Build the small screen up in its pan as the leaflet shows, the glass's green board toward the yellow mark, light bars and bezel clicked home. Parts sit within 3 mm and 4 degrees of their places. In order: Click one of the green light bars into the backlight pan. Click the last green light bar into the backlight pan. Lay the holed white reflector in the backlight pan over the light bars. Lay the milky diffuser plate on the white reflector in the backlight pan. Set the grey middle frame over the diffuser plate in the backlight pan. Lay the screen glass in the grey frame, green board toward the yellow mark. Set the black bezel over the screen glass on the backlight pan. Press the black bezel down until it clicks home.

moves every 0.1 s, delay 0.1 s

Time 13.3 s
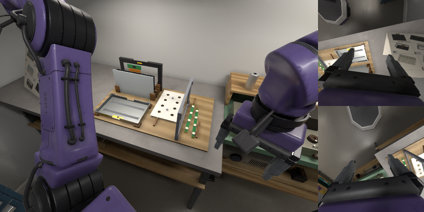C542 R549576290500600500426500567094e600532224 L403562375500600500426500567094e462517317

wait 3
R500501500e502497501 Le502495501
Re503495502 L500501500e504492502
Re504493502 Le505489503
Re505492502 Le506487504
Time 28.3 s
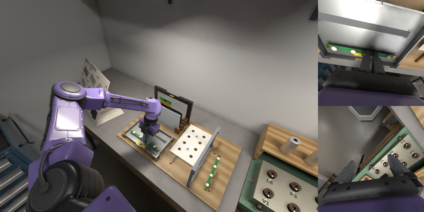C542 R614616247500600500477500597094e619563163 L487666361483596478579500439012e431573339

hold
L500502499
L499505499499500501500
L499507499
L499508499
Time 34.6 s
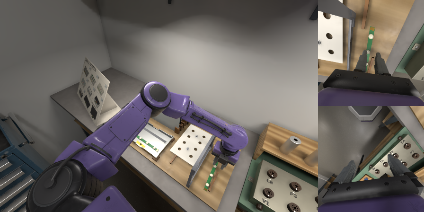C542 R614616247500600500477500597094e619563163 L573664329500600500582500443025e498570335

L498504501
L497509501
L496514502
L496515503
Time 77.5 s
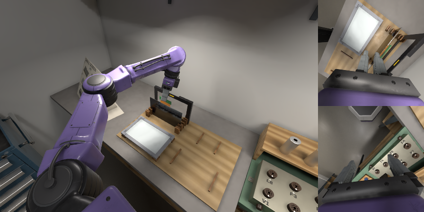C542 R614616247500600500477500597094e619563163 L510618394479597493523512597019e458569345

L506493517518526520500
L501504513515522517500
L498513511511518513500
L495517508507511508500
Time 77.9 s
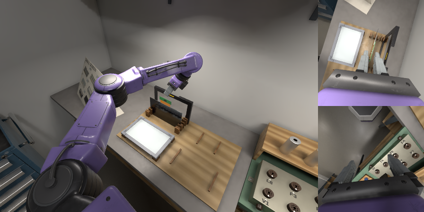C542 R614616247500600500477500597094e619563163 L514614401458587526554501584019e465570345

L495517505
L497512503
L498508501
hold
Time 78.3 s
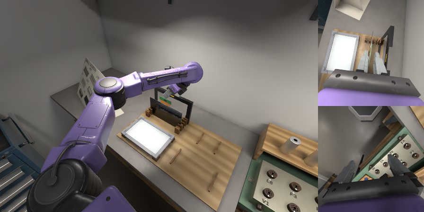C542 R614616246500600500477500597094e619563163 L513619403455582535562500579019e463573345

L499501500
hold
hold
L498505501
L497511502
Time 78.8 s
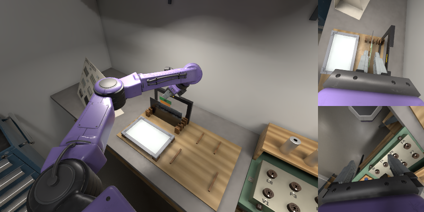C542 R614616247500600500477500597094e619563163 L513620404455582535561500579019e463573346

L496517503
L495519504e497510501
L496517503e497510499
L497513502
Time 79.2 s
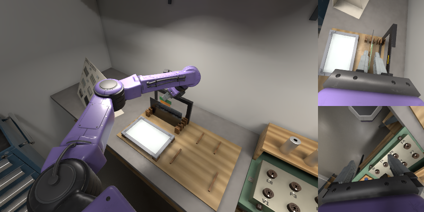C542 R614616247500600500477500597094e619563163 L511625405455582535561500579019e463575346

L498508501
L499505501
L499503500
hold
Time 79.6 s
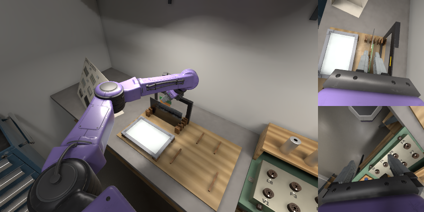C542 R614616247500600500477500597094e619563163 L511628405455582535561500579019e462577346

hold
L500500500500500500481
hold
hold
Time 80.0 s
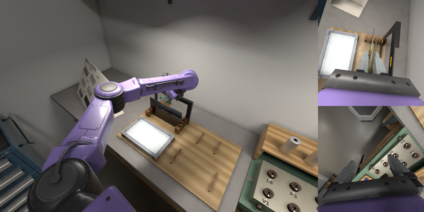C542 R614616247500600500477500597094e619563163 L510629405455582535561500579004e462577346

hold
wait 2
L500490500
L500479500
L500466500
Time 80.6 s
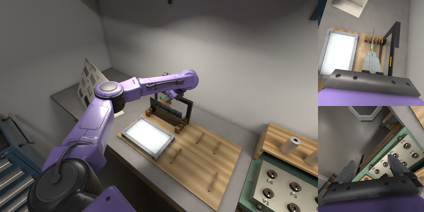C542 R614616246500600500477500597094e619563163 L510628405455582535561500579002e462577345

L500459499499499499500e498486499
L501460498497496495500
L501466496494492491500
L501476494489485485500
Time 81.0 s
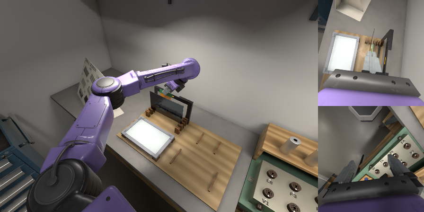C542 R614616247500600500477500597094e619563163 L511615405456584532560500580002e462572346

L501485492485480480500
L500491489483476476500
L498495487482475475500
L496497484481474475500e479502499
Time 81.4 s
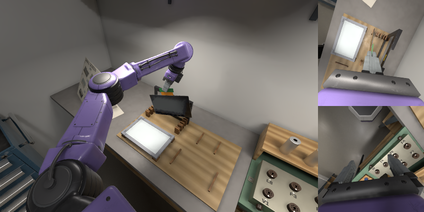C542 R614617246500600500477500597094e619563163 L511610402473596508540503592002e461568345

L494498482480474476500
L492500480480473477500
L491502479479473477500
L489504476479473477500
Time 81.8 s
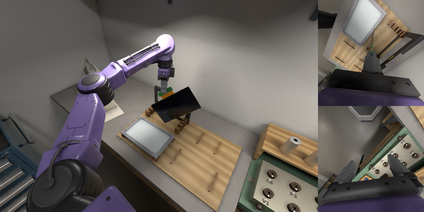C542 R614616246500600500477500597094e619563163 L509610397499599485516515598002e453568345

L487506474479473478500
L484508472479472479500
L482510471478472479500
L480513469478472479500
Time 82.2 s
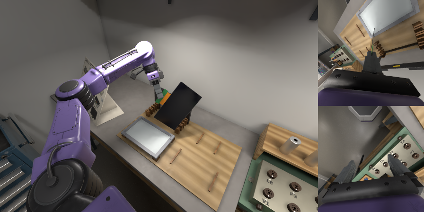C542 R614616246500600500477500597094e619563163 L505612387536587466489540591002e436572341

L478515468478472480500
L476517467479471480500
L474519466479471481500
L473522465479470481500
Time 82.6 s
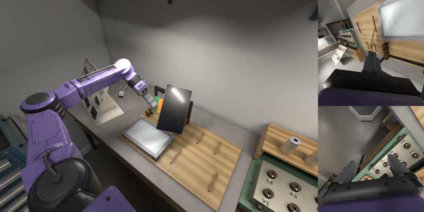C542 R614616246500600499477500597094e619563163 L498617377567565464475565571002e416576330

L471525465479470482500
L470529465479470482500e462492445
L470532466480470482500e468492447
L470535467480469483500
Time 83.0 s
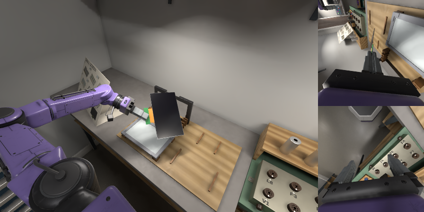C542 R614616246500600499477500597094e619563163 L489625366589541479471586543002e400575312

L470537470481469483500
L471540473481470483500
L473541476482471484500
L478540480484475486500
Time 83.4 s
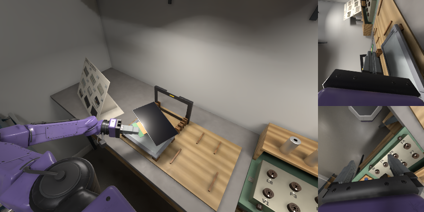C542 R614616247500600500477500597094e619563163 L478638356598519508480597512002e392575296

L483537485487480489500
L491534492491487492500
L496530497
L500523500
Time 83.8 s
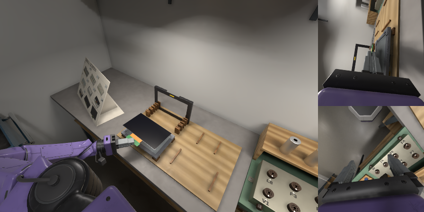C542 R614616247500600500477500597094e619563163 L473651352596509528492599494002e390583288

L501515501
L501508501
L501504500
L500502500
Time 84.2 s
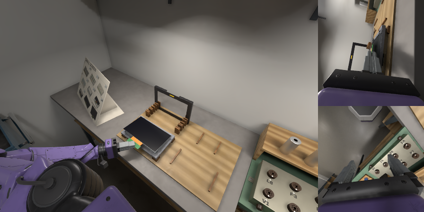C542 R614616246500600500477500597094e619563163 L473656352595509528492599493002e391587290

hold
hold
hold
L500502500502499499500
L500504500
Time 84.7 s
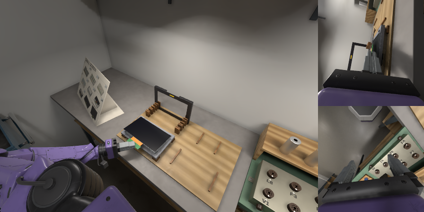C542 R614616246500600500477500597094e619563163 L473657352595510528492599493002e392587290

L500505500502499499500
L501505500
L501504500
L501502500
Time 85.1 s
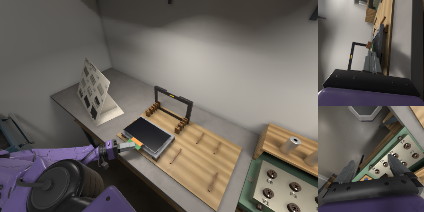C542 R614616247500600500477500597094e619563163 L473658352595508529493600495002e392589290

L502500500
L502499501
L503499501501500499500
hold
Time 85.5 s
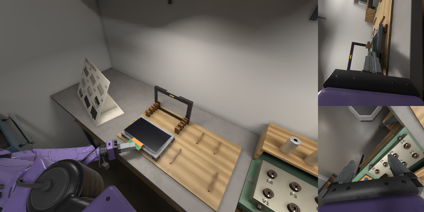C542 R614616246500600500477500597094e619563163 L474659352595508529493600495002e392590291

L501500500
L500501500500500499500
L500502499499500498500
L500502500
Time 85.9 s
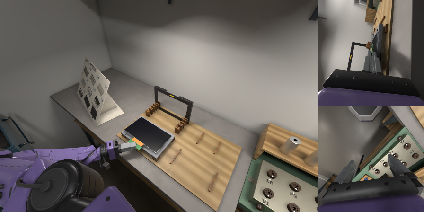C542 R614616246500600500477500597094e619563163 L474659352595508529493600495002e392590291

hold
L499501500499500500512
hold
L500500500500500500514
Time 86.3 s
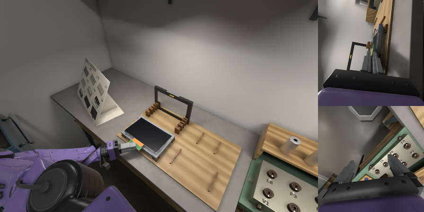C542 R614616247500600500477500597094e619563163 L474660352595507529495600494007e393591291

hold
L500500500500500500514
hold
hold
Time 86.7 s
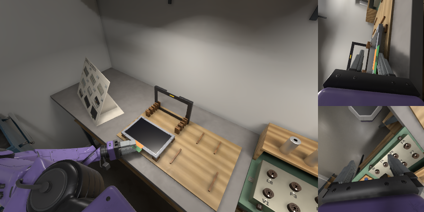C542 R614616247500600500477500597094e619563163 L474660352595507529495600494042e393591291

hold
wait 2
L491499497
L482498494
L473498492
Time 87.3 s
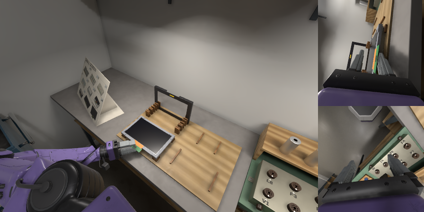C542 R614616247500600500477500597094e619563163 L474660352595507529495600494042e392591291

L471497491
L475497493499501501500
L480497495497502504500
L485495500492503512500
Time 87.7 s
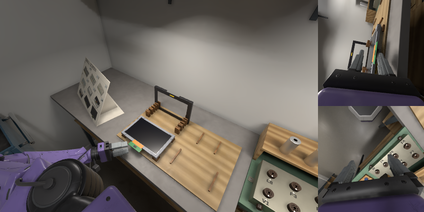C542 R614616247500600500477500597094e619563163 L465659349595508529494600493042e391588287

L489492505487504521497
L498487513485501527500
L507484522486496530500
L520481531492490528500
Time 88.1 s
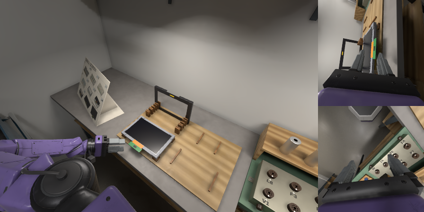C542 R614616247500600500477500597094e619563163 L460657351592530524474595481039e390575289

L529480538497486524500
L538480543503483519500
L544479547507481514500
L548479549511481508500
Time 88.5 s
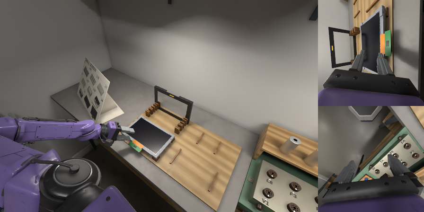C542 R614616247500600500477500597094e619563163 L470650364573559535450581469039e393561294

L550479550513481503500
L551479550515482498500
L551479549516483494500
L548479546516485490500
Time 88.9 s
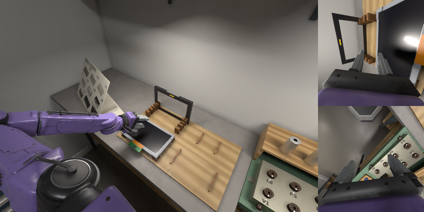C542 R614616247500600500477500597094e619563163 L487643381561554557454583470039e396567304

L545480543516488488500
L540481539516491485500
L537482536516493483500
L534482534516495480500
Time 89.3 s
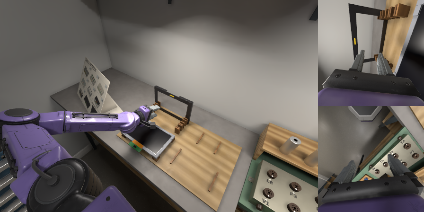C542 R614616247500600500477500597094e619563163 L502637395559534574470593481039e403580316

L533483533515497478500
L532486532513499480500e545496537
L530489531510500483500e544501532
L523494525506500490500e533502522
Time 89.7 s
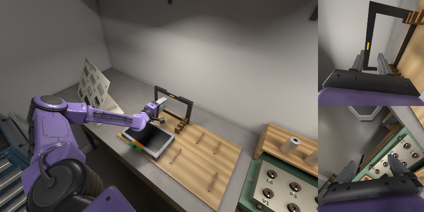C542 R614616246500600500477500597094e619563163 L513632406561507579493600496039e417579330

L516497518503500495500
L508499511
L504499506
hold
